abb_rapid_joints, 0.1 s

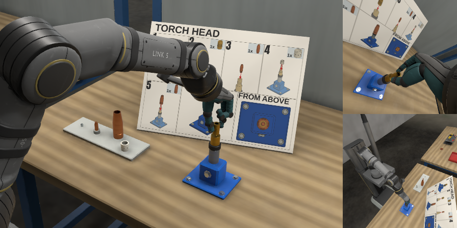R joints 50 22 41 98 -27 30 18, 557 -125 155, 0 -1 -100, 97 -25 1, 8, tips 13 24 105, 13 54 106, 6 37 61. Torso joints 531. Base. Camera -166 -500 660, 71 49 -51, 57 -82 2
MoveAbsJ [50.0,21.6,41.2,97.5,-27.1,30.3,17.7], vmax, fine, tool0;
g_MoveTo 8.3;
Set_thumb [13.2,24.4,105.0];
Set_index [12.7,53.6,106.3];
Set_middle [5.5,36.9,60.9];
Set_torso [530.7];
Set_base [0.0,0.0,0.0];

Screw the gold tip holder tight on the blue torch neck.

g_MoveTo 6.7;
Set_thumb [3.2,26.4,105.0];
Set_index [22.7,51.6,106.3];
Set_base [0.1,-0.1,0.0];
